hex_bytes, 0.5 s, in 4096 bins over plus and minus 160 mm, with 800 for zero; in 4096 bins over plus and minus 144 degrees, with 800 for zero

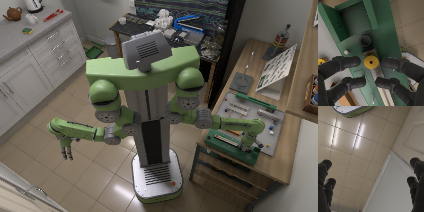R -593 1197 616, 0 100 0, -14 0 -99, 126, tips 18 -74 147, 18 74 147, -18 74 147, -18 -74 147. L 515 1268 638, 0 100 0, -78 0 -63, 29, tips 18 22 130, 18 -23 130, -18 -15 130, -18 15 130. Base. Camera 1341, -3 79 62, 100 4 0

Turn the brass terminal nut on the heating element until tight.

800800800800800800000800800800800800800800800800800800800800800800800800800CCF7FE7D38068008428058007F2802800800800800800800
